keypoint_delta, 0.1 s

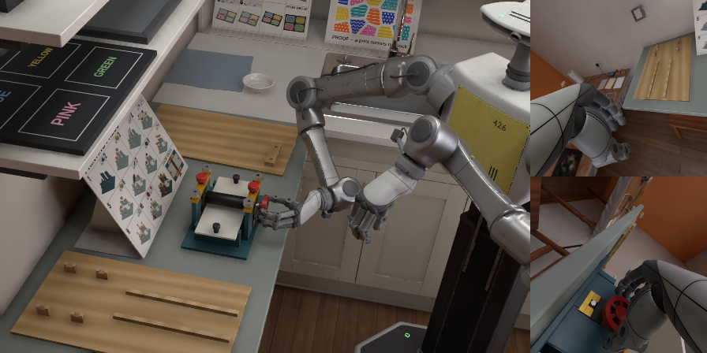R 70 1160 1397, -98 1 20, -20 1 -98, 69, tips 12 8 134, 24 91 135, 7 94 135, -12 91 131. L 272 919 1062, 0 100 1, 84 0 54, 30, tips 15 -28 134, 25 -74 135, 7 -73 135, -11 -74 131. Base. Camera 1235, 4 60 80, 100 -6 0

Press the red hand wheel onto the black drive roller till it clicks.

R501500500498500496500500505t500501500i500501500m500499500r500501500 L500500500497500497504500502t500500500i499499500m500501500r500500500 B500500500
